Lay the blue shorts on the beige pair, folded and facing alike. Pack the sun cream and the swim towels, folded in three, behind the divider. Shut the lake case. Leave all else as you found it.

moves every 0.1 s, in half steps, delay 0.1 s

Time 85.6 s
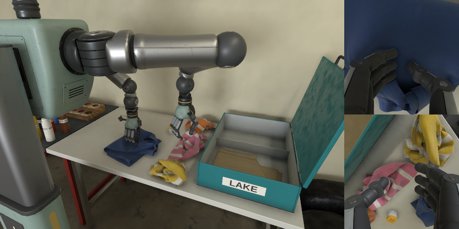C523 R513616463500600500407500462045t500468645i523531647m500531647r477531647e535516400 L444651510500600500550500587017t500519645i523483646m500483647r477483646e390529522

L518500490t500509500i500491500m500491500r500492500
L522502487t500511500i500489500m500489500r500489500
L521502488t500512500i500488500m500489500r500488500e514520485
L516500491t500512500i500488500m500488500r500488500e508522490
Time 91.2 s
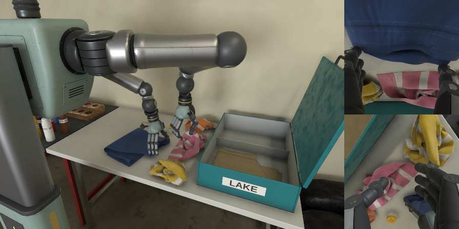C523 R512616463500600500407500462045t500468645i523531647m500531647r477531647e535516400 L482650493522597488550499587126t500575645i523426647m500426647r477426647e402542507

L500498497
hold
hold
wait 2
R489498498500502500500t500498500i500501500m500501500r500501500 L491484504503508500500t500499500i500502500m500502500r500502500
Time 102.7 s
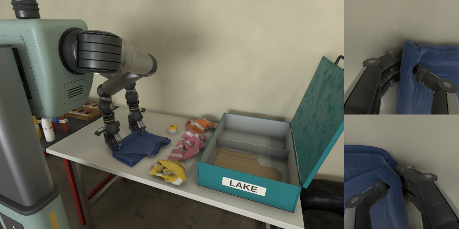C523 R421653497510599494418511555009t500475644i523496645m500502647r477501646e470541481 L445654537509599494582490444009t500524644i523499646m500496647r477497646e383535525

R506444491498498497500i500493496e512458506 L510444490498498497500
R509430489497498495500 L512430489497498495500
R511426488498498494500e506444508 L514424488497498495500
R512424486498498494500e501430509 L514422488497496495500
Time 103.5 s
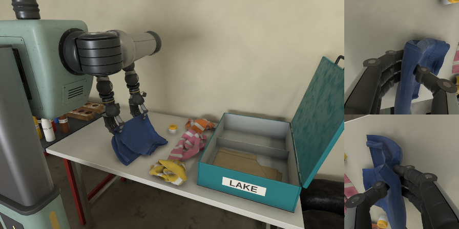C523 R427625493515599491416517552008t500476644i523495644m500502647r477500645e475518483 L452625533514599492584483448008t500523644i523500646m500497647r477498646e377518530

R530432477499494498500e520416483 L521430481500494500500
R533432474500494500500e536438475 L518432480500494500500
R536438477500494500500 L513436484500492500500
R538444481499490498500 L505442487500490500500
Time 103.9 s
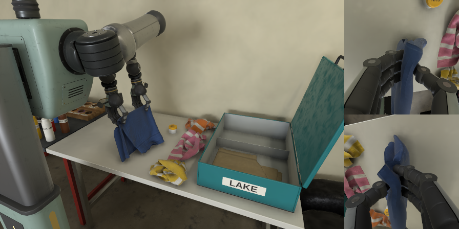C523 R434610488515599492414517547008t500476644i523495644m500502647r477500645e480499479 L456610529515599492586483452008t500523644i523500646m500497647r477498646e378510529

R531456485498482497500 L496454491499482498500
R525468487499476496500 L491468494498474497500
R522474489499472496500e497458485 L487476495499472496500
R523474491498470494500e489444484 L487476495499472496500
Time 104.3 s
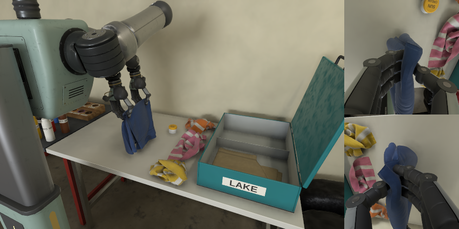C523 R441601485518598494408519534008t500476644i523495644m500502647r477500645e487491474 L456601528517598494592482466008t500523644i523500646m500497647r477498646e374505530

R522476489498472494500e494456485 L484476494498472497500
R524476488499472496500 L484476494499472496500
R528476490499472496500 L482476495499470496500
R529478492499472496500t500521492 L483478493499470496500
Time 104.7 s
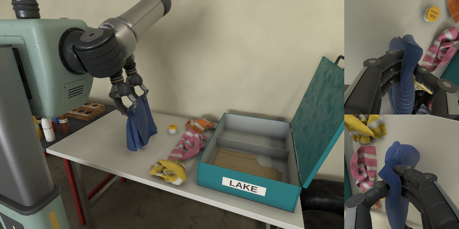C523 R447596483522598498403522513007t500477644i523495644m500502647r477499645e486481470 L453596527521598498597479487008t500523644i523500646m500497647r477499646e368504532

R529480492499472496500 L483480493499472496500
R527480493499472496500m500487494 L481482491499472496500
R527482496499472496500 L480482489498472497500
R528482498501470494500 L482482488499472496500
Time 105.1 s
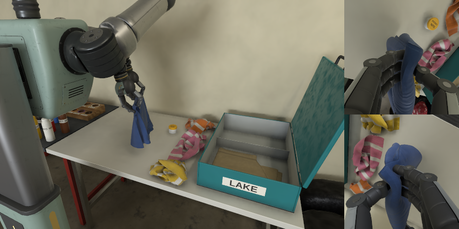C523 R453592482524597502403524492007t500477644i523495644m500502647r477499645e490477466 L449592526524597503597476508008t500523644i523500646m500497647r477499646e362503534

R526486499501470494500e518484480 L484486487500472497500
R523488501502472496500e515486480 L484490487500472497500
R521490502502472496500r500491496e518488480 L485490486500470497500
R521490502500472497500 L487490485502472499500
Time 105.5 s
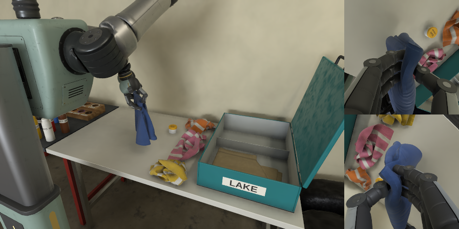C523 R459589482526596509408527471007t500478644i523495644m500502647r477499645e493473461 L446590524525596509592473529008t500523644i523500646m500497647r477499646e359503534

R522490504502470496500e534506479 L486490483503472498500
R521492505503470498500 L486492483503470498500
R521494505503472498500 L487494482500472497500e509490496
R522494507502472496500m500486493 L487494482500472497500e510476493
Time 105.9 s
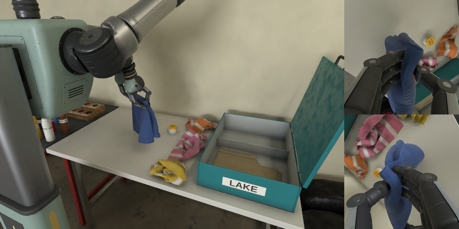C523 R464588484525596516418529452007t500478644i523495644m500502647r477499645e499474456 L443588521524596516583471548008t500523644i523501646m500497647r477499646e360502534

R520494508502472496500 L485494482500472497500e515470490
R520494508502472496500 L485494482502472499500m500514493e520464486
R521496509503472498500 L485496482503470498500e523464484
R523496508502472499500t500520492 L486496480502470496500e522478487
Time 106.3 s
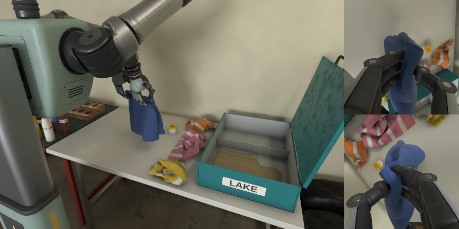C523 R469587486523595522431532435007t500478644i523495644m500502647r477498645e505474450 L440587517522595522570469564008t500523644i523501646m500497647r477499646e363495532

R523494508500472497500 L486494480500472497500e521474485
R521494509502472496500 L485496482502472499500e526468482
R519494509503474498500e538526464 L485496482502474499500e525476483
R517494507503474498500e544538462 L487496482500474497500e522478482
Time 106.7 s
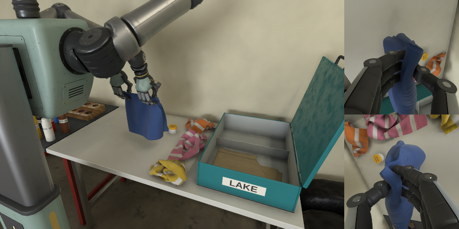C523 R474586489519594527447533422006t500478644i523494644m500502647r477499645e512476443 L437587514518594528554467578008t500523644i523501646m500497647r477499646e368488528

R515496504502478499500e533530470 L488496486502478499500e519476482
R512496504500484497500e519516479 L490496490502484499500e517480486
Re509508489 L493498493e507490493
R498498501502498499500
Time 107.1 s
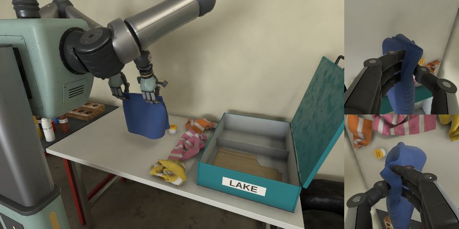C523 R478586490515594531459534416006t500478644i523494644m500502647r477499645e520481436 L435586511515594531542466584008t500523644i523501646m500497647r477499646e373483524

hold
hold
hold
hold
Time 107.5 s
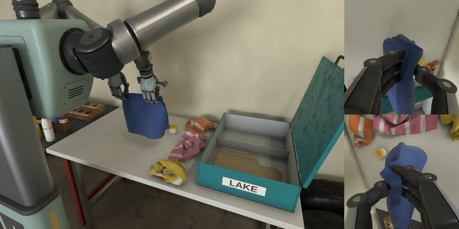C523 R478586491516594531459535416006t500478644i523494644m500502647r477499645e520482435 L435587511515594531542466584008t500523644i523501646m500497647r477499646e373483524

R495498496
hold
L497498500502498499500
hold
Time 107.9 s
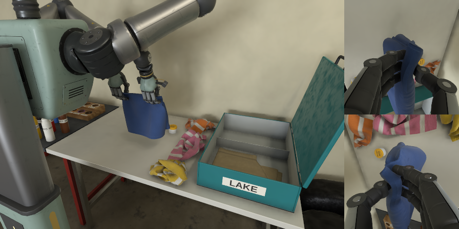C523 R478586490516594531459535416006t500478644i523494644m500502647r477499645e520482435 L435586511515594531542466584008t500523644i523501646m500497647r477499646e373483524

hold
hold
hold
hold
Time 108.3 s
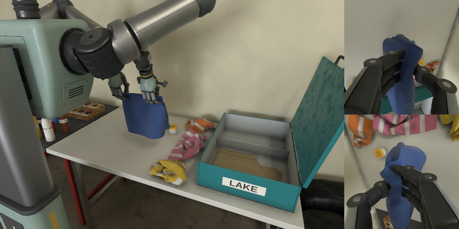C523 R478586490516594531459535416006t500478644i523494644m500502647r477499645e520482435 L435587511515594531541465584008t500523644i523501646m500497647r477499646e373483524

hold
hold
hold
hold
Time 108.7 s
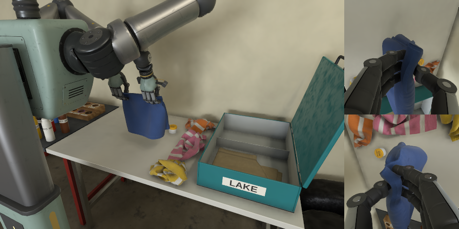C523 R478586490516594531459535416006t500478644i523494644m500502647r477499645e520482435 L435587511515594531541465584008t500523644i523501646m500497647r477499646e373483524

hold
hold
hold
hold
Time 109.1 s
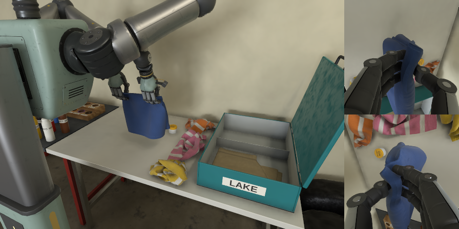C523 R478586490516594531459535416006t500478644i523494644m500502647r477499645e520482435 L435587511515594531541465584008t500523644i523501646m500497647r477499646e373483524

hold
hold
hold
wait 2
R496494498 L496496498
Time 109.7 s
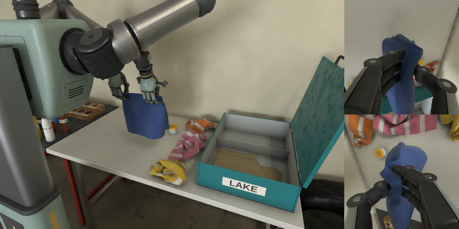C523 R478586490516594531459535416006t500478644i523494644m500502647r477499645e520482435 L435587511515594531541465584008t500523644i523501646m500497647r477499646e373483524

R496486498e500488500 L496486498e497490502
R496470498e500472500 L496470498e497474502
R496456498e500460497 L496456498e497462502
R496450498e501458494 L496450498500500500500e494458502
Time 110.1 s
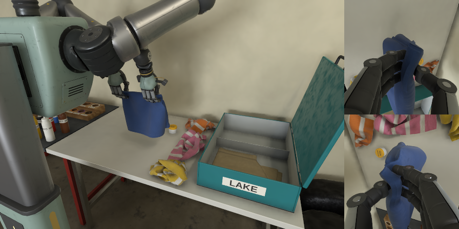C523 R477583490515594531459535416006t500478644i523494644m500502647r477499645e520479435 L435583511515594531541465584008t500523644i523501646m500497647r477499646e373480524

R499454498e502462496 L497454500e496462501
R497458500e502464499 L497460500e498464501
R497464500e501468502 L497464500e500466503
R497464500e501466502 L497464500e500466503
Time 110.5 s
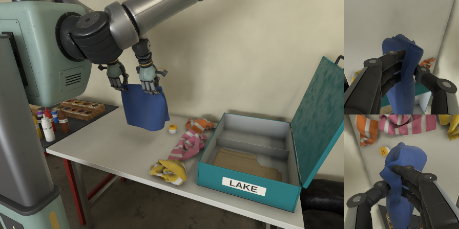C523 R477573490515594531459535416006t500478644i523494644m500502647r477499645e520470434 L435574511515594531542465584008t500523644i523501646m500497647r477499646e372471524

R497460500e501464502 L496462498e500464503
R496460498e501464502 L496462498e501464502
R496468498e502468506 L496468498e502468503
Re502482506 L496484498e502484503
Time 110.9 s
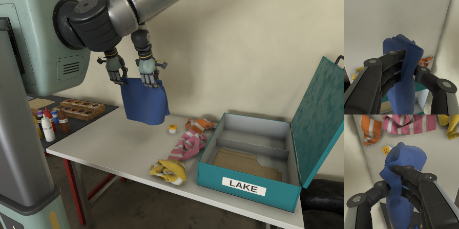C523 R478565490515594531459535416006t500478644i523494644m500502647r477499645e520461435 L435566511515594531542465584008t500523644i523501646m500497647r477499646e372462524

hold
hold
hold
hold
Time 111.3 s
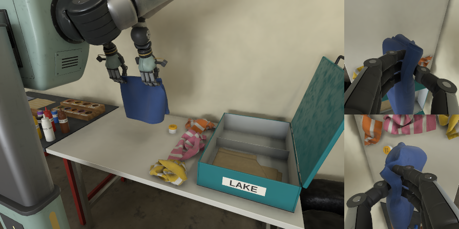C523 R478564490515594531459535416006t500478644i523494644m500502647r477499645e520459436 L435564511515594531542466584008t500523644i523501646m500497647r477499646e373460524

hold
hold
R496496498
hold
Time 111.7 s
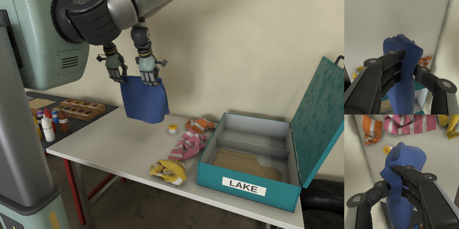C523 R477564490515594531459535416006t500478644i523494644m500502647r477499645e520459435 L435564511515594531542465584008t500523644i523501646m500497647r477499646e373460524

B502497496
B506490485
B511480472
B517471459
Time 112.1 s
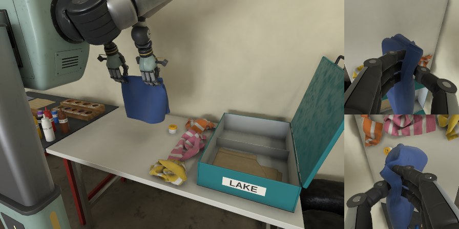C523 R480563489517594531457535416006t500478644i523494644m500502647r477499645e522459433 L438564511516594531543465583008t500523644i523501646m500497647r477499646e377460524

B521463449
B524457440
B526452433
B528448427
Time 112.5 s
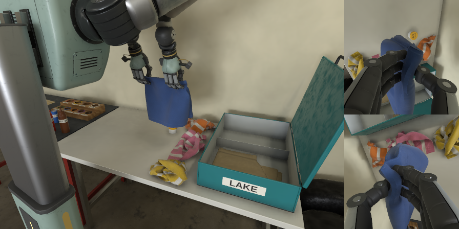C523 R510564475521594528445534424006t500478644i523494644m500502647r477499645e542459413 L472564503520594528555466576008t500523644i523501646m500497647r477499646e412461525

B528447426
B528446425
B527449430
L498498496 B525454436
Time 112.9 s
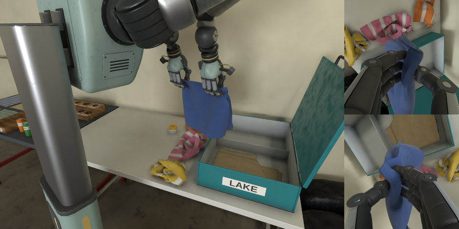C523 R547564446526594523430535438006t500478644i523494644m500502647r477499645e565459379 L516564482526594523571466562008t500523644i523501646m500497647r477499646e464460517

R493496501500500500500 B522459442
B518467452
B515475464
B510484477
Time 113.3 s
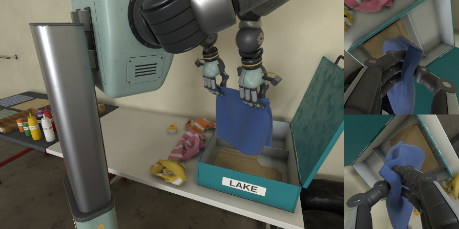C523 R573564417529594518420534451006t500478644i523494644m500502647r477499645e577459349 L549564458529594519580466548008t500523644i523501646m500497647r477499646e502460503

B504493490
hold
hold
R496496501
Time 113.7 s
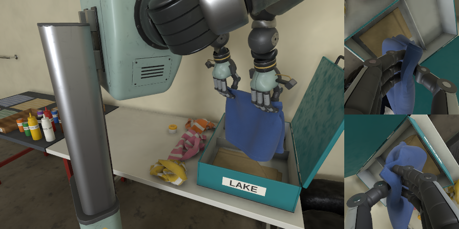C523 R577564410530594517418534455006t500478644i523494644m500502647r477499645e580459342 L555564452530594517582466545008t500523644i523501646m500497647r477499646e511460499

hold
hold
hold
hold
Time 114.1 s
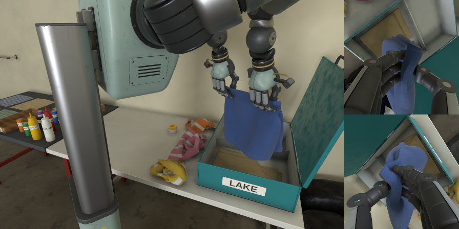C523 R577564411530594516418534455006t500478644i523494644m500502647r477499645e580459341 L554564452530594517582465545008t500523644i523501646m500497647r477499646e511460498

hold
hold
hold
hold
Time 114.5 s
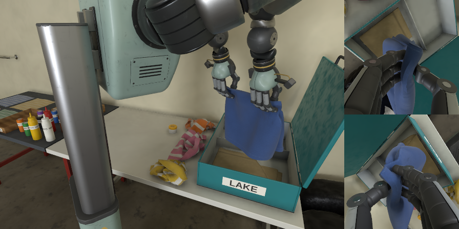C523 R577564410530594516418534455006t500478644i523494644m500502647r477499645e580459341 L554564452530594517582465545008t500523644i523501646m500497647r477499646e511460498

hold
hold
hold
hold
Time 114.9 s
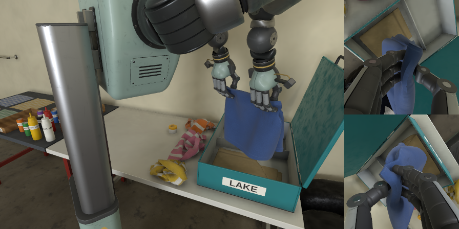C523 R577564410530594516418534455006t500478644i523494644m500502647r477499645e580459341 L555564452530594517582465545008t500523644i523501646m500497647r477499646e511460498

L496498501
hold
hold
hold
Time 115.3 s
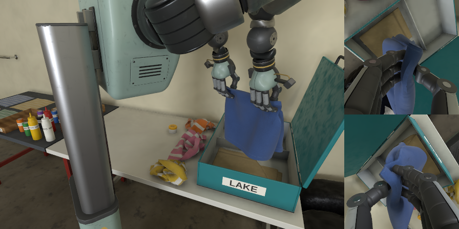C523 R577564410530594516418534455006t500478644i523494644m500502647r477499645e580459341 L554564452530594517582465545008t500523644i523501646m500497647r477499646e511460498

hold
hold
hold
hold
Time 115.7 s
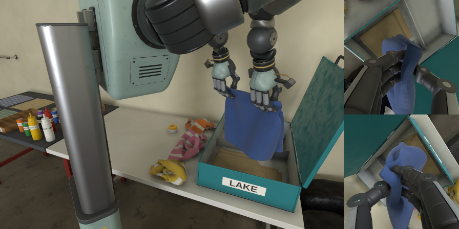C523 R577564410530594516418534455006t500478644i523494644m500502647r477499645e580459341 L555564452530594517582465545008t500523644i523501646m500497647r477499646e511460498

R507498515500496500500 L501498509500496500500
R517500529500490500500 L506500519500490500500
R525500543499486502500 L510500527497484501500
R532500552497482501500 L510500531497482501500
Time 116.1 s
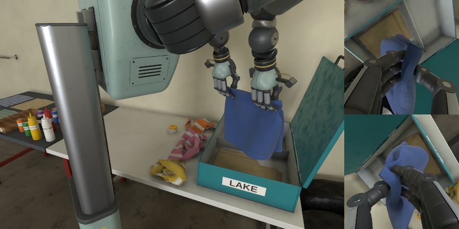C523 R579564413529594517419534452006t500478644i523494644m500502647r477499645e580460342 L555564454529594518581466548008t500523644i523501646m500497647r477499646e511461499

R534500555497480501500 L511500534497482501500
R533500556499480502500e504504531 L511500534499482502500
R534500555499482502500e503502533 L512500532500480500500
R534498555500480500500e504508536 L512500532498480499500
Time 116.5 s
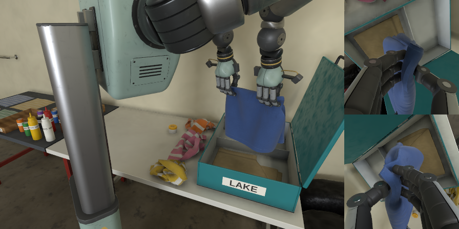C523 R587565425525595520427532440006t500478644i523494644m500502647r477499645e581461348 L559565461525595520574468560008t500523644i523501646m500497647r477499646e510462502

R532500554500480500500 L512500532497482501500
R533500556499482502500 L512500532497480501500
R535500555499482502500 L514500533497480501500
R535502555499480502500 L512502532499480502500e499492497
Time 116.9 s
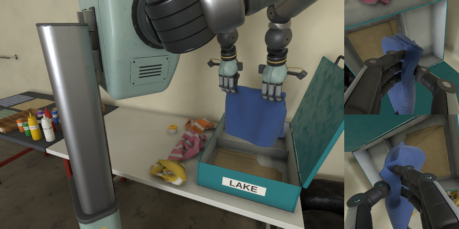C523 R596565438521595522436530429006t500479644i523494644m500502647r477499645e582463356 L562565468521595522564470571008t500523644i523501646m500497647r477499646e509464504

R534502555497480501500 L512504532500480500500e502486488
R532502554498480499500 L513504528498480499500e502494494
R532508554500480500500 L511506529497480501500
R530516553499482502500 L510512531497480501500
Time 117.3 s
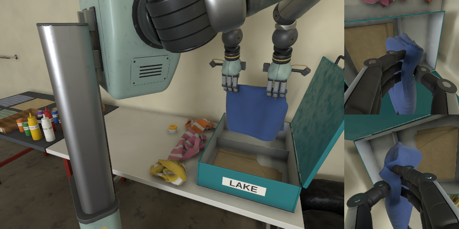C523 R604566450516596523447528420006t500479644i523494644m500502647r477499645e582465366 L565567475516596524553471580008t500523644i523501646m500497647r477499646e509462503

R528524552499486502500 L514522537498486499500
R525530549500492500500 L517530542500492500500
R522538546500494500500r500491495 L517536542500494500500
R517542542 L515540535498496499500e506542513
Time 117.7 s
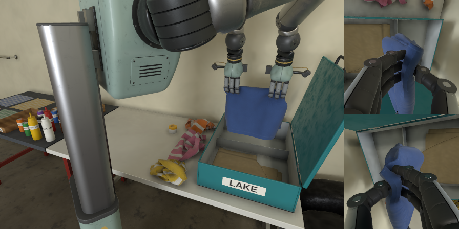C523 R611571462512596524456527414006t500479644i523494644m500502647r477499645e582471378 L569572483512596524544473586008t500523644i523501646m500497647r477499646e509467505

R514542537501498498500 L512540532
R513538534501496498500 L511540529500496500500
R511532527500496500500e488548547 L508532524
R508524520e488544538 L507524517
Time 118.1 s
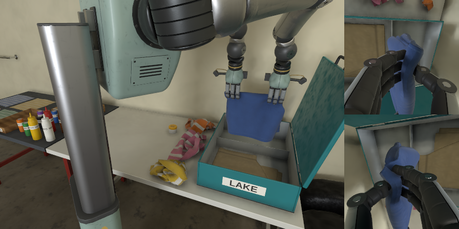C523 R615581471512596524459526413006t500479644i523494644m500502647r477499645e579480389 L573581491511597524542474587008t500523644i523501646m500497647r477499646e510474507

R503512510e491526526 L504510508
Re496512511 L498502499
R497496497501500498500
L497496497500498500500
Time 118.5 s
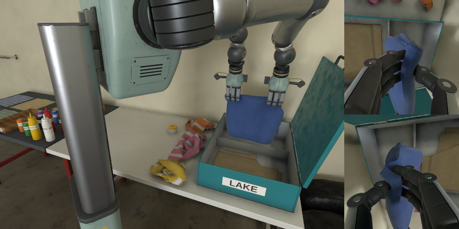C523 R617585474511597523459526413006t500479644i523494644m500502647r477499645e578485394 L574585494511597524541474587008t500523644i523501646m500497647r477499646e511477507

hold
L498498499
hold
hold
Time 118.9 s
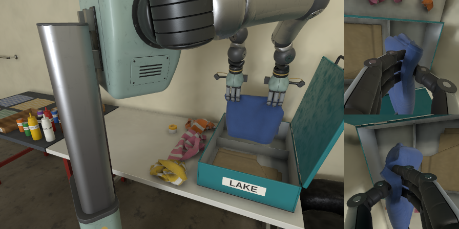C523 R617585474512597523459526413006t500479644i523494644m500502647r477499645e578485394 L574585494511597524541474588008t500523644i523501646m500497647r477499646e511477507

R497496497
R498496495
hold
hold
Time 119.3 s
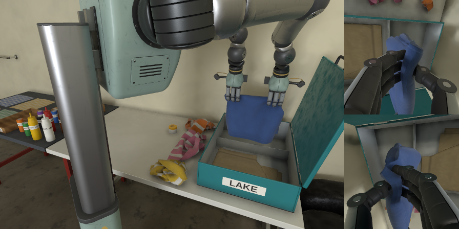C523 R617585474512597523459526413006t500479644i523494644m500502647r477499645e578485393 L574585494511597524541474588008t500523644i523501646m500497647r477499646e511477507

hold
hold
hold
hold
